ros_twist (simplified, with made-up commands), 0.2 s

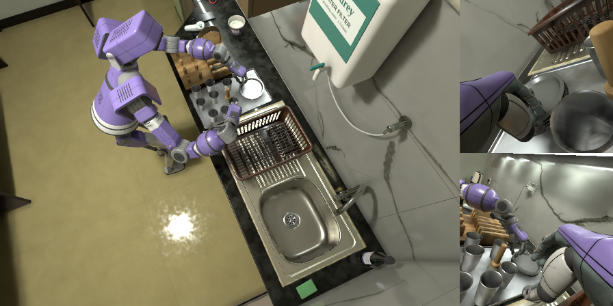R 457 -333 1054, 17 40 -90, 64 65 41, 42, tips 15 18 125, 24 75 125, 7 75 125, -10 40 66. L 624 -81 888, 14 -18 -97, -61 76 -23, 5, tips 15 -36 123, 24 -57 125, 6 -56 125, -10 -42 57. Base. Camera 203 -968 2293, 12 33 -94, 92 -39 -2

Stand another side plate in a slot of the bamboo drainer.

right_twist: {linear: {x: 0.000, y: 0.000, z: 0.000}, angular: {x: 0.00, y: 0.00, z: 0.00}}
right_gripper: {position: 0.042}
right_thumb: {thumb_x: 0.000, thumb_y: 0.000, thumb_z: 0.000}
right_index: {index_x: 0.000, index_y: 0.000, index_z: 0.000}
right_middle: {middle_x: 0.000, middle_y: 0.000, middle_z: 0.000}
right_ring: {ring_x: 0.000, ring_y: 0.000, ring_z: 0.000}
left_twist: {linear: {x: 0.004, y: -0.006, z: 0.059}, angular: {x: 0.00, y: 0.00, z: 0.00}}
left_gripper: {position: 0.000}
left_thumb: {thumb_x: 0.000, thumb_y: 0.000, thumb_z: 0.000}
left_index: {index_x: 0.000, index_y: 0.000, index_z: 0.000}
left_middle: {middle_x: 0.000, middle_y: 0.000, middle_z: 0.000}
left_ring: {ring_x: 0.000, ring_y: 0.000, ring_z: 0.000}
cmd_vel: {linear: {x: 0.000, y: 0.000}, angular: {z: 0.00}}
